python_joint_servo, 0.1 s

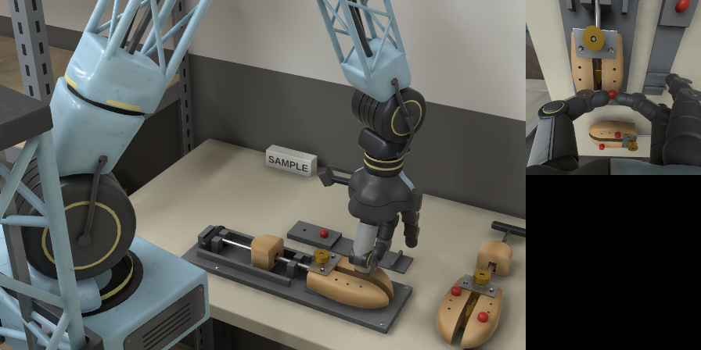R joints 25 25 3 131 -2 24 -30, 497 -182 63, 0 1 -100, 99 16 0, 8, tips 0 -18 159, 30 95 176, 0 13 161, -30 95 176. Torso joints 471. Camera -390 -672 795, 67 55 -49, 63 -78 -1
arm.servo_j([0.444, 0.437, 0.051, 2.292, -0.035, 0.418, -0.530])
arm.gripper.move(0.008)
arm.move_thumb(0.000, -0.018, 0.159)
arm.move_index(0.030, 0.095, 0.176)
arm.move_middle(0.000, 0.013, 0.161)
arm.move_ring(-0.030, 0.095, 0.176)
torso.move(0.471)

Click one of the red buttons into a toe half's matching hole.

arm.servo_j([0.443, 0.441, 0.050, 2.292, -0.035, 0.412, -0.529])
arm.gripper.move(0.000)
arm.move_thumb(0.000, -0.003, 0.149)
arm.move_index(0.030, 0.096, 0.176)
arm.move_middle(0.000, -0.011, 0.144)
arm.move_ring(-0.030, 0.096, 0.175)
